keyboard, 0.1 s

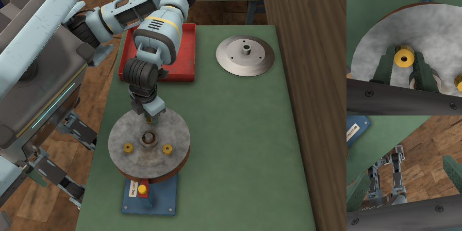R -329 527 143, 0 100 0, -49 0 -87, 110. L -112 730 472, 0 100 0, 65 0 -76, 28. Base. Camera 882, -5 84 55, 100 6 0

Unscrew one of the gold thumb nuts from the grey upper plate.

L> z15
